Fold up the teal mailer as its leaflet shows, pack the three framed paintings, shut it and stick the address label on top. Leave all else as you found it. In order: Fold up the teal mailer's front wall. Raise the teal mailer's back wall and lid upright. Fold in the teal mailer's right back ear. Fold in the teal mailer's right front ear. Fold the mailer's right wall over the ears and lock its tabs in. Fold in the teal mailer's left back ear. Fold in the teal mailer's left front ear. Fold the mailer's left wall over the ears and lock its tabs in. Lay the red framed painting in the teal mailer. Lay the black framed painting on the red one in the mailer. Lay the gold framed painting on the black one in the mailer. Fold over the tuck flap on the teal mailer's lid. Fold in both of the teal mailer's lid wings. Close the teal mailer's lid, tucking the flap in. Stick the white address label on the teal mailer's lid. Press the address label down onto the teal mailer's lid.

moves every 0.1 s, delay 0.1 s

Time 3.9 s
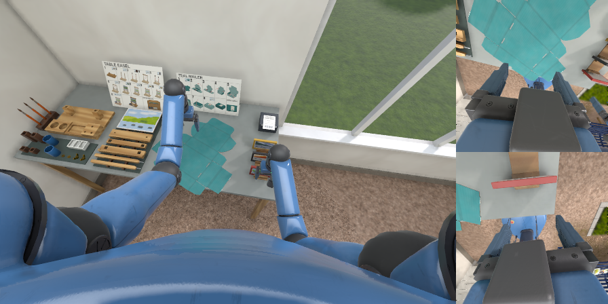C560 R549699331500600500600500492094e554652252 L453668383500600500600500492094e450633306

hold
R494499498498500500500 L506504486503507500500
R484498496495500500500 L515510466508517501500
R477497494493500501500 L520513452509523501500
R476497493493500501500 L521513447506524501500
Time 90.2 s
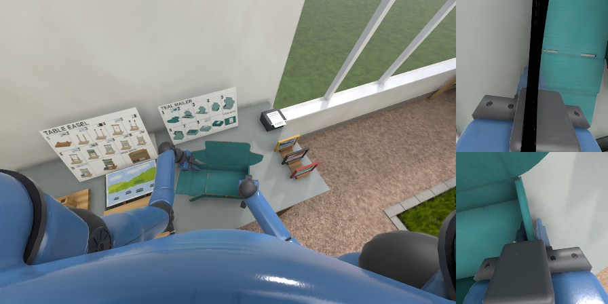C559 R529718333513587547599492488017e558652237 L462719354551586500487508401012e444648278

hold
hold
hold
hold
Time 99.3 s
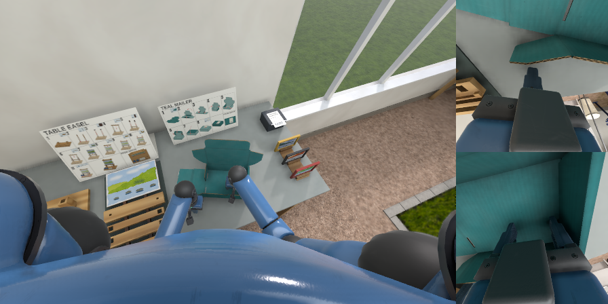C560 R511720326501599510600500492069e550652252 L463717299503599489600496493000e442649229

L484502530500500496500
L485500535499499493500
L492499541498499491500
L504499540498499489500
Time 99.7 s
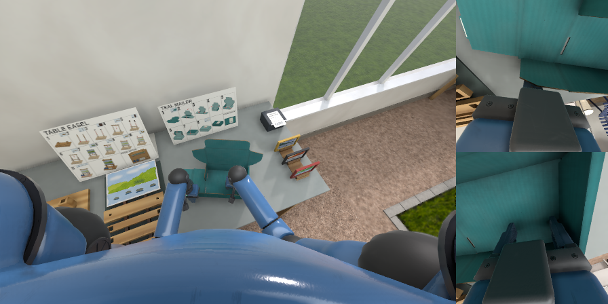C559 R511720326501599510600500492069e550652252 L458717314513598488599486494000e447652243

L517499535497498487500
L529498528495498485500
L538498521494498484500
L539498508494497484500
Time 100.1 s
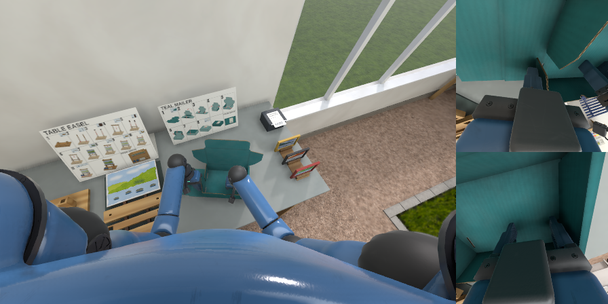C560 R511720326501599510600500492069e550652251 L467717325532593483595467498000e448652255

L535498496494496485500
L531499485495497488500
L526499480496498491500
L514500486497499495500
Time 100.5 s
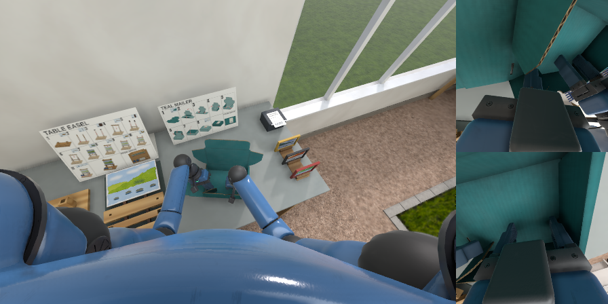C560 R511720326501599510600500492069e550652251 L484716320551583476586449506000e448652256

L504500496
L500501501500500499500
hold
hold
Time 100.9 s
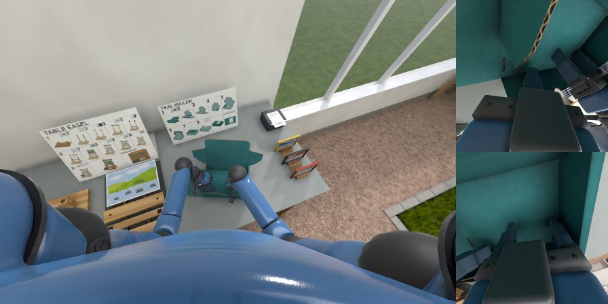C560 R511720326501599510600500492069e550652251 L485716319553581476585447507000e448652256

L484501516505501505540
L468500528510502510540
L461495523510502511540
L459490511508501511540
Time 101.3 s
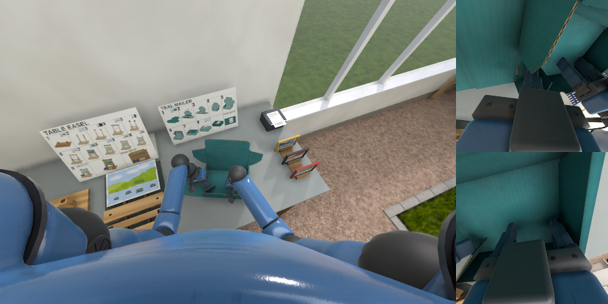C559 R511720326501599510600500492069e550652252 L476716326545588483589455500006e448652257

L455488504508501512540
L452489505507501514540
L452496513506501518540
L454504520506501520538
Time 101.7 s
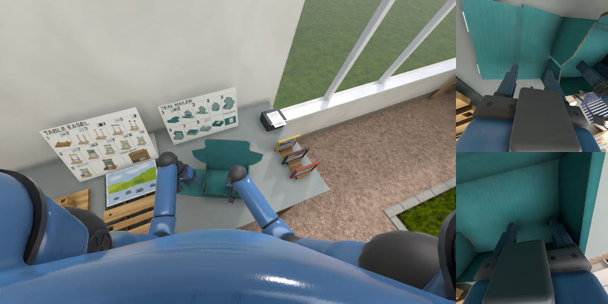C559 R511720326501599510600500492069e550652252 L456711329527596494596473495064e447652254

L465509519504501516500
L479513513502500510500
L490517507501500506500
L497519503
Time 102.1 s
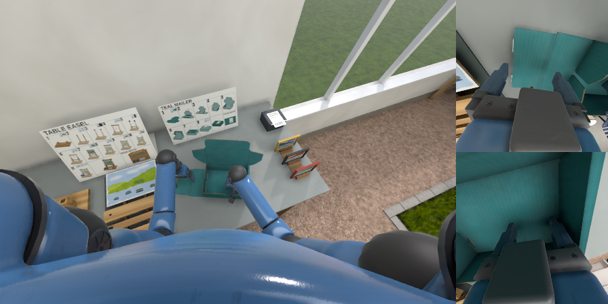C560 R511720326501599510600500492069e550652251 L443715335507600499599493493094e447652257

L500512501
L500504501
hold
hold
L502505501
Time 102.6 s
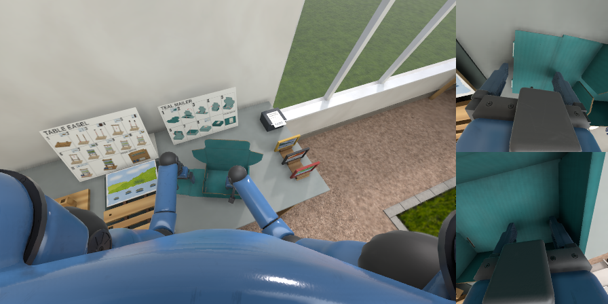C559 R511720326501599510600500492069e550652252 L443719336506600499600494493094e447652257

L504509500
L506506500
R500511500 L509504500500500499500
L512503500
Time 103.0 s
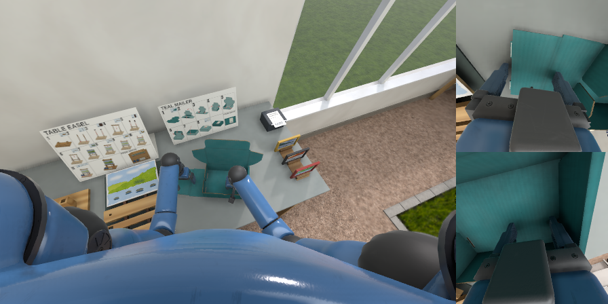C559 R511720326501599510600500492069e550652252 L445721336505600500600495493094e447652257

L513503500
L511502500
L511500500
L511498500
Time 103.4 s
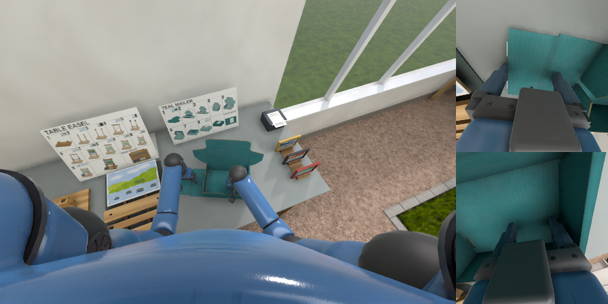C559 R512720326501599510600500492069e551652251 L447721335503600500600497493094e448652257

R499511500 L510494500499500495500
L509491500
L509488500499500495500
L511487500499500493500
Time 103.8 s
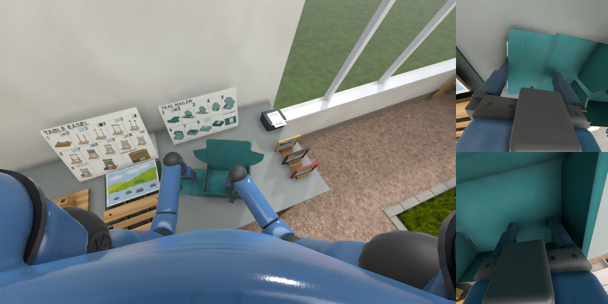C559 R512720326501599510600500492069e551652252 L447718335505600500600495493094e448652256

L512486500499500492500
L514486500499500492500
L515486499499500491500
L516488499499500490500
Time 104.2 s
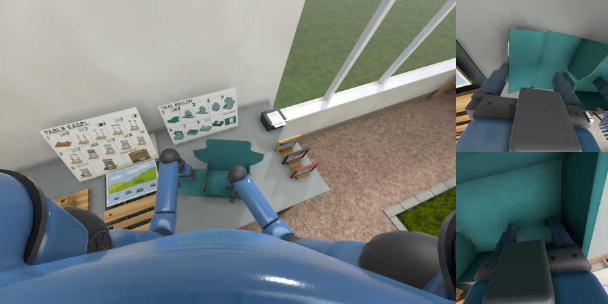C559 R512720326501599510600500492069e551652252 L450710335513599499599487493094e448652256

L511490500499500491500
L500496502
L489504502500500499500
L483514503500500503500
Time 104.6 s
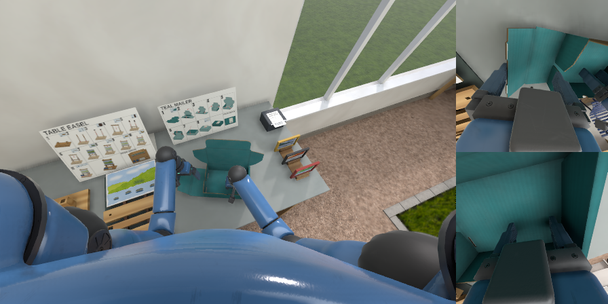C559 R511720326501599510600500492069e550652252 L452707335521598499598479493094e447652257

L481521503500500505500
L487521502500500505500
L494517501
L498509502500500502500
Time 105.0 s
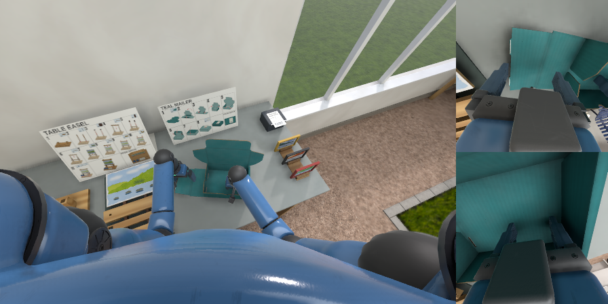C560 R511720326501599510600500492069e550652252 L445714335515599499599485493094e447652257

L499503502
hold
hold
R500510500 L505506501500500499500
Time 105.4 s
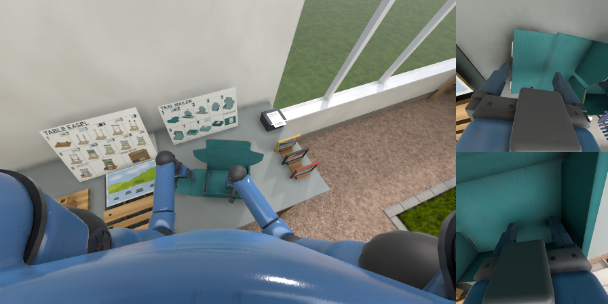C559 R511720326501599510600500492069e550652252 L445716335514599499599486493094e447652257

R500509500 L509509502500501497500
R500508500 L508498502500501492500
R500507500 L506485502499500486500
L507479501499500481500
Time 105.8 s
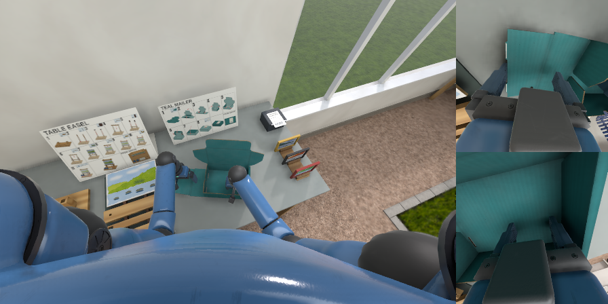C560 R511720326501599510600500492069e550652251 L447717335519598499598481493094e447652258

R499507500 L508477500499500478500
L509477500498500477500
L509479500498501477500
L507482501498500477500
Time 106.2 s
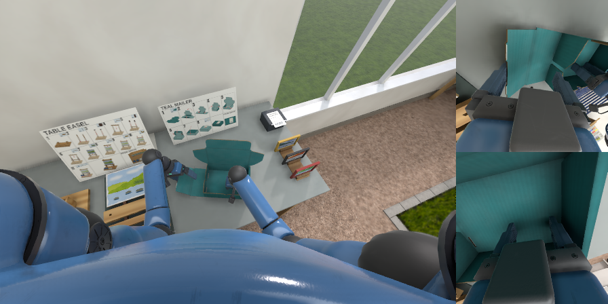C560 R511720326501599510600500492069e550652251 L451706335552585497585448494094e444652262

L504486501498500479500
L503492501499500485500
L503498501500500491500
L507507500
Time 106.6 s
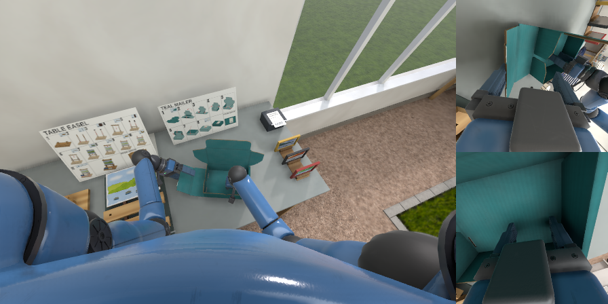C560 R511720326501599510600500492069e550652251 L452701335572570495569428495094e442651265

L512515500
L514518499499500501500
L513514501500500503500
L513501507500500504500
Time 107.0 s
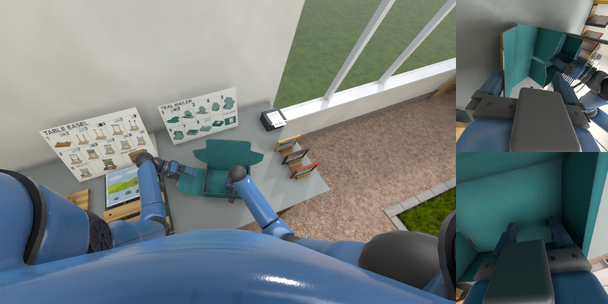C560 R511720326501599510600500492069e550652251 L457706335573568494568427495094e442651265

L515486513500500505500
L518476511501500505500
L523473504501500505500
L528475500500500504500
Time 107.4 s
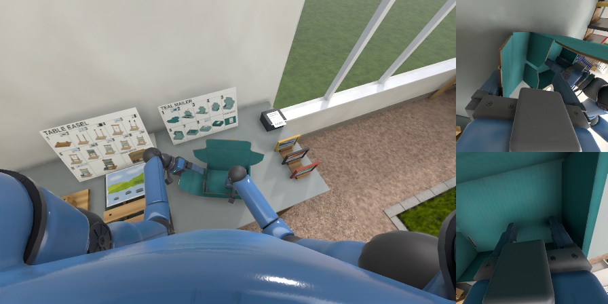C560 R511720326501599510600500492069e550652251 L463701338568573495573432495094e444651264

L532479499500500504500
L535485499500500505500
L536491499501500505500
L532501499501500506500
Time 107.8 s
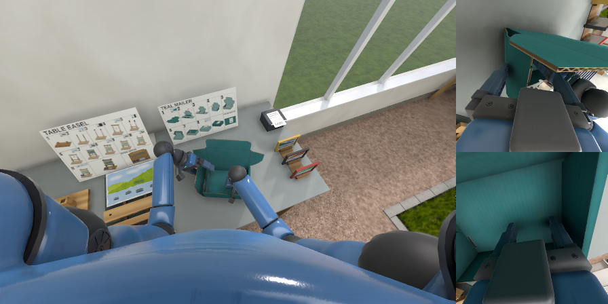C560 R511720326501599510600500492069e550652251 L477692337562579495578438494094e447652261

L527509499500500507500
L521515499500500507500
L516519500500500505500
L511514500500500501500
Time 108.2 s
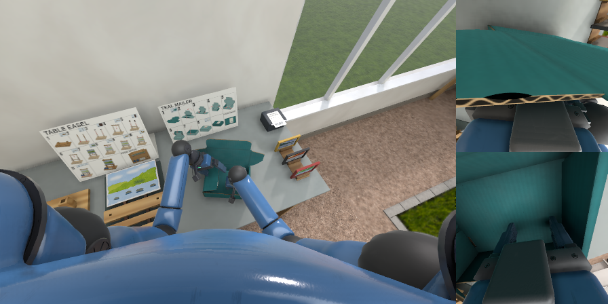C560 R512720326501599510600500492069e551652251 L488694336551586496586449494094e449652260

L504506501
L493491501499500494500
L482480502499500490500
L467484503499500489500
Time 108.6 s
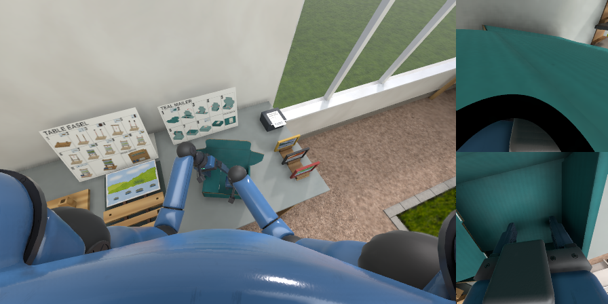C560 R511720326501599510600500492069e550652251 L488694336553585496584447494094e448652260

L455494504499500489500
L449503503499500488500
L450511501499500489500
L459519496500500491500
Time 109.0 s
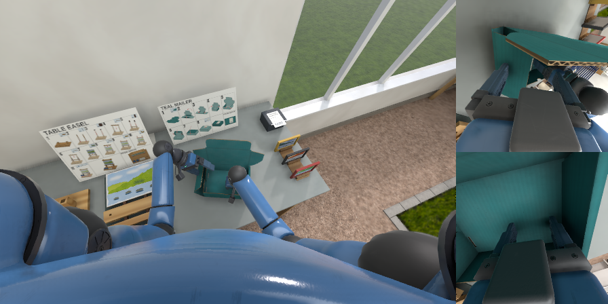C560 R511720326501599510600500492069e550652251 L469692337567574495574433495094e445651263

L471523491500500493500
L485516493500500496500
L495505498
L499501500
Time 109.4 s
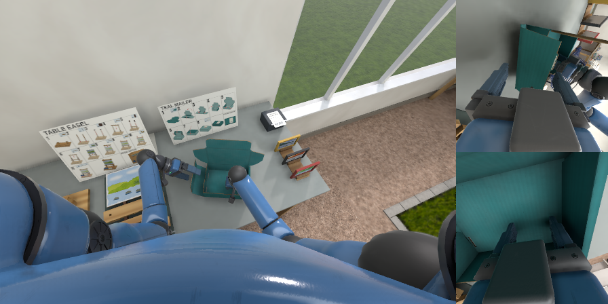C560 R511720326501599510600500492069e550652251 L459699335573568495568427495094e444651263

hold
hold
hold
L504502502499501498500
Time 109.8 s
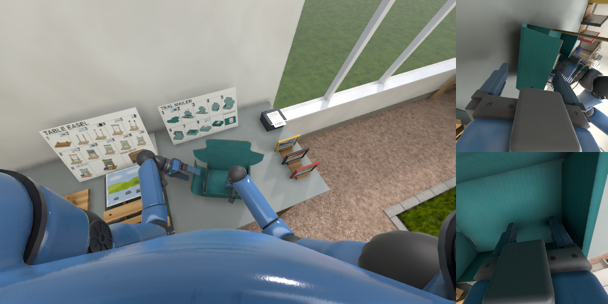C560 R511720326501599510600500492069e550652251 L459699334573568495568427495094e443651263

L509503502499501497500
L514508502499500495500
L518510500499500492500
L518500500500500489500
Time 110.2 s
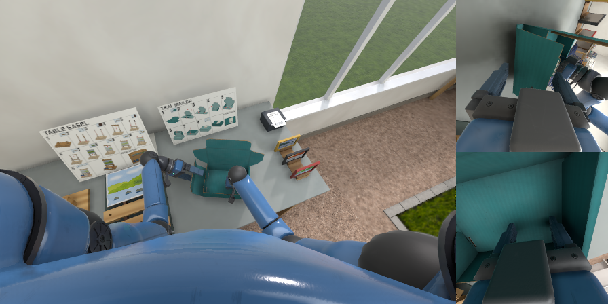C560 R511720326501599510600500492069e550652251 L465702334578562493562421495094e443651264

L516489500500500488500
L514486499499500487500
L514489499499500486500
L513493500499500487500
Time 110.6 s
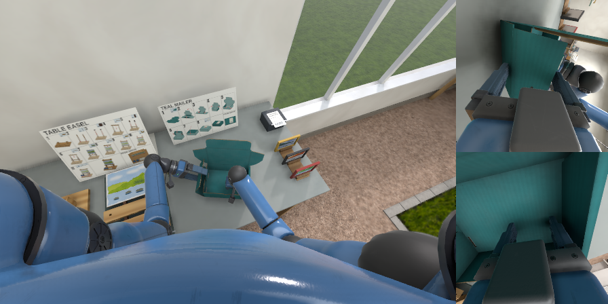C560 R511720326501599510600500492069e550652251 L472697334589545493545411496094e443651264

L511497501499500489472
L506499501
L502499501500500498500
hold
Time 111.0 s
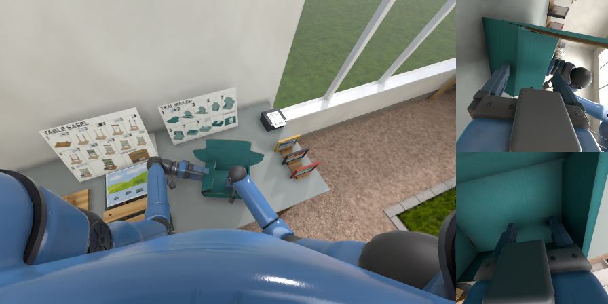C560 R511720326501599510600500492069e550652251 L475696334593536493536407497083e443651265

hold
L500501501
L500502501500500501484
L501506501500500510500
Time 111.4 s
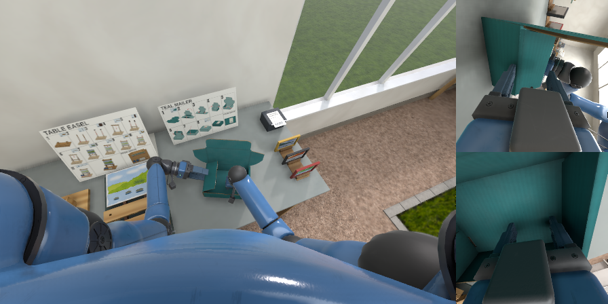C560 R511720326501599510600500492069e550652251 L475696334593537493536407496052e443651265

L502511501501500519493
L501513500501500523500
L502512500501500524500
L503509501503500524500
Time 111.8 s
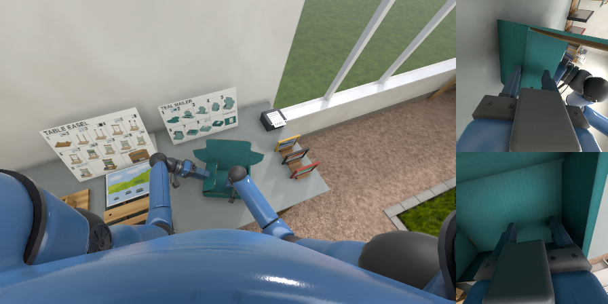C560 R511720326501599510600500492069e550652251 L475700334576565494564424495046e446652260

L503507500504499523500
L502507500507498522500
L502508500510498521495
L501509501511498520500
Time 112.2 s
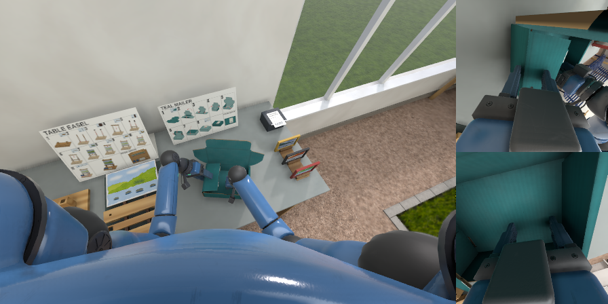C560 R511720326501599510600500492069e550652251 L476703333553585502584447490046e447652254

L501511503512498519500
L500513506514497518500
L500514509516496517487
L498513511516495516500
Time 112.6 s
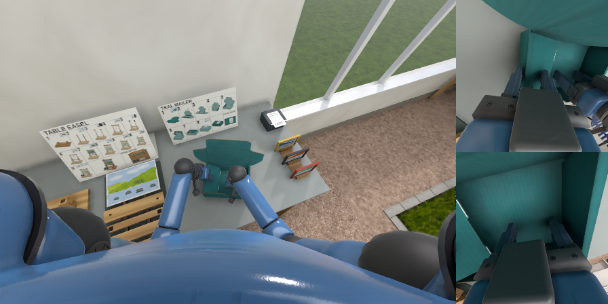C559 R511720326501599511600500492069e550652252 L476708335523594525597480487032e446652243

L498514513517494513500
L496515515516495511500
L495512514513496509471
L494507509508497505500
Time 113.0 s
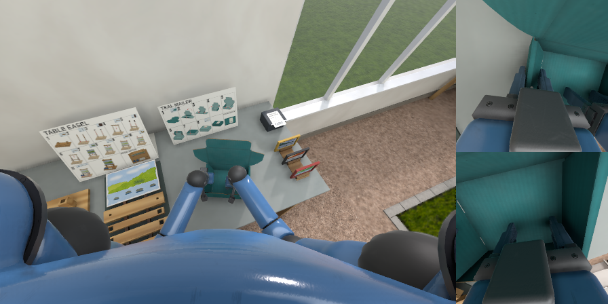C560 R511720326501599511600500492069e550652251 L475712340505589546600499491026e443651240

L492506505
hold
hold
hold
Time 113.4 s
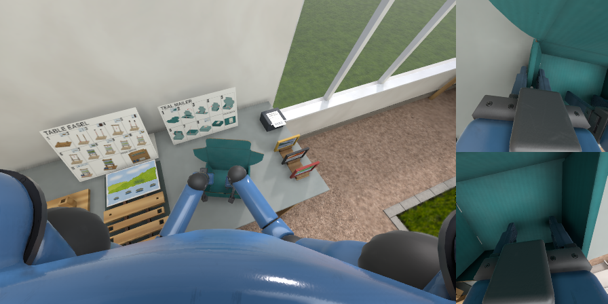C559 R510720326501599511600500492069e550652252 L474712341505586550600499492023e442651239

L494507503500498504500
hold
hold
hold
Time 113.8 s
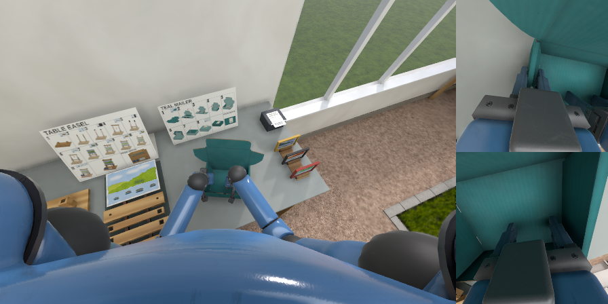C559 R511720326501599511600500492069e550652252 L474712341505586550600499492022e442651238

L494503503500499504500
L494499502500500504500
L494498502
hold
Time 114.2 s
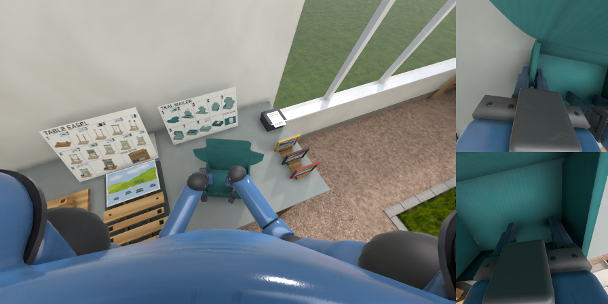C560 R511720326501599511600500492069e550652251 L474711340505586550600500491015e442651237

hold
hold
L496499501500498505503
L494499501500497507500
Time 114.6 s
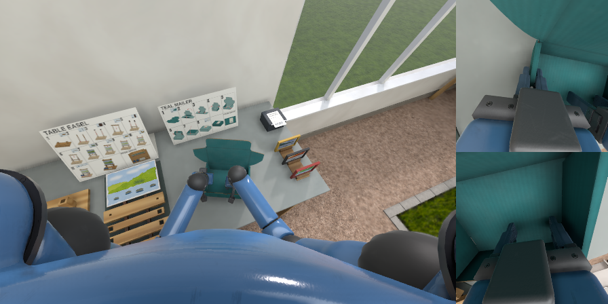C560 R511720326501599511600500492069e550652251 L473711341503586550600502492014e442651238

L494499502500496508500
L494499502500495508500
L496499501
L497500501
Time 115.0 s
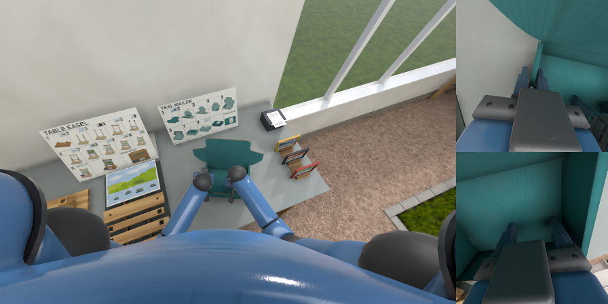C560 R510720326501599511600500492068e550652251 L472711341491586551599512497019e442651240

L497504501
L498508501500500499500
L498512501
L498514500499501499500
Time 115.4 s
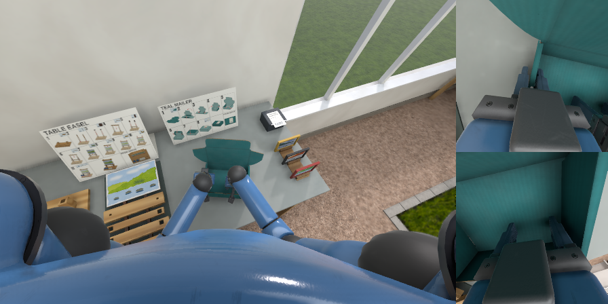C560 R511720326501599511600500492068e550652252 L472713341492585551599511497019e442651240

L498510500
hold
hold
L497508500499499500500
